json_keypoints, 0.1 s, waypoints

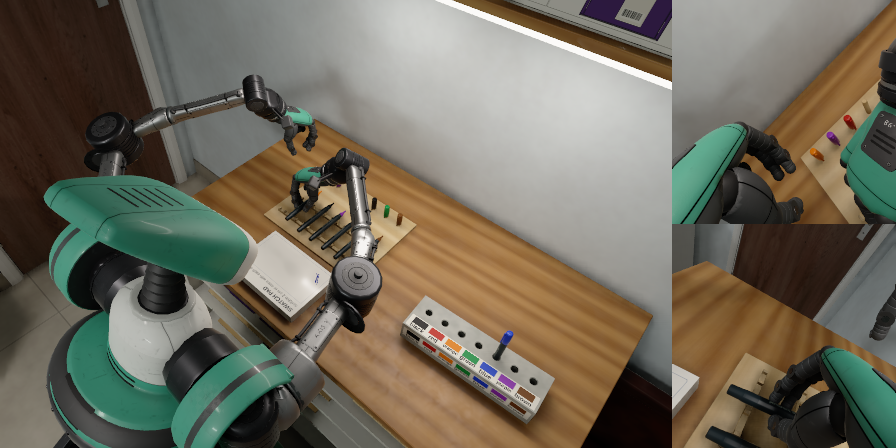R 570 177 46, -20 5 -98, -3 100 6, 8, tips 15 34 124, 24 57 126, 7 58 125, -10 42 57, -21 40 52. L 643 258 145, -1 1 -100, -99 15 1, 25, tips 15 -27 125, 24 -66 126, 6 -67 125, -10 -41 66, -21 -39 60. Base. Camera -3 -497 970, 48 46 -75, 71 -71 2
{"right": {"points": [593.7, 170.2, 163.8, 570.0, 162.6, 45.5, 569.2, 190.5, 47.2], "thumb": [14.8, 34.2, 124.2], "index": [24.1, 56.7, 125.5], "middle": [6.9, 57.6, 125.0], "ring": [-9.8, 41.5, 57.0], "little": [-21.3, 39.9, 51.9]}, "left": {"points": [643.6, 257.2, 265.5, 620.6, 261.3, 145.6, 665.0, 254.5, 145.3], "thumb": [15.1, -26.8, 124.6], "index": [23.6, -66.4, 125.6], "middle": [6.1, -67.0, 125.3], "ring": [-9.8, -40.7, 66.3], "little": [-20.8, -38.9, 59.6]}, "base": [0.0, 0.0, 0.000]}

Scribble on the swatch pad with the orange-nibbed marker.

{"right": {"points": [542.7, 107.6, 186.7, 495.7, 114.3, 76.0, 498.3, 134.0, 77.9], "thumb": [17.8, 50.2, 119.2], "index": [21.9, 47.3, 122.9], "middle": [5.9, 49.6, 122.0], "ring": [-9.8, 42.2, 55.6], "little": [-21.6, 41.7, 50.3]}, "left": {"points": [697.0, 230.2, 204.8, 674.5, 234.2, 84.8, 719.3, 227.2, 84.8], "thumb": [15.3, -26.3, 124.6], "index": [23.6, -66.6, 125.6], "middle": [6.1, -67.0, 124.6], "ring": [-10.0, -40.0, 66.2], "little": [-20.5, -38.9, 59.7]}, "base": [-0.1, 0.0, 0.000]}
